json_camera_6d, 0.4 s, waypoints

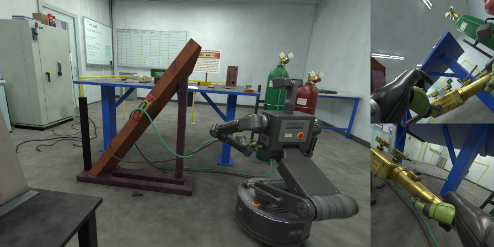R 613 243 1952, -48 80 36, -37 -55 75, 0, tips 86 49 98, 19 44 118, 6 28 78, -8 25 75, -22 34 98. L 470 143 1791, -20 13 97, -10 98 -15, 38, tips 15 -11 125, 15 -83 126, 6 -44 74, -10 -40 66, -22 -39 60. Base. Camera 1102, 5 -96 -26
{"right": {"position": [0.613, 0.243, 1.952], "rotation": [-0.797, -0.225, -0.561, -0.368, -0.554, 0.746], "gripper": 0.000, "thumb": [0.086, 0.049, 0.098], "index": [0.019, 0.044, 0.118], "middle": [0.006, 0.028, 0.078], "ring": [-0.008, 0.025, 0.075], "little": [-0.022, 0.034, 0.098]}, "left": {"position": [0.470, 0.143, 1.791], "rotation": [0.975, 0.129, 0.182, -0.101, 0.983, -0.155], "gripper": 0.038, "thumb": [0.015, -0.011, 0.125], "index": [0.015, -0.083, 0.126], "middle": [0.006, -0.044, 0.074], "ring": [-0.010, -0.040, 0.066], "little": [-0.022, -0.039, 0.060]}, "base": [0.000, 0.000, 0.000]}

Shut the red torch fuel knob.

{"right": {"position": [0.614, 0.238, 1.950], "rotation": [-0.785, -0.245, -0.569, -0.367, -0.556, 0.746], "gripper": 0.000, "thumb": [0.083, 0.062, 0.092], "index": [0.020, 0.040, 0.116], "middle": [0.006, 0.029, 0.076], "ring": [-0.008, 0.026, 0.072], "little": [-0.021, 0.034, 0.098]}, "left": {"position": [0.472, 0.117, 1.793], "rotation": [0.954, 0.092, 0.285, 0.029, 0.919, -0.394], "gripper": 0.038, "thumb": [0.015, -0.010, 0.125], "index": [0.016, -0.083, 0.126], "middle": [0.006, -0.044, 0.074], "ring": [-0.010, -0.041, 0.065], "little": [-0.021, -0.039, 0.059]}, "base": [0.000, 0.000, 0.000]}
